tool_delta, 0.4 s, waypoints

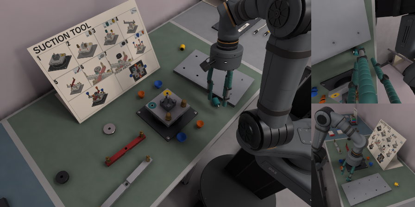R 243 618 466, 8 95 -30, 96 -15 -24, 55. Camera 675, 0 82 58, 100 0 0

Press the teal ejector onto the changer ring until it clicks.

R503499532500499501489
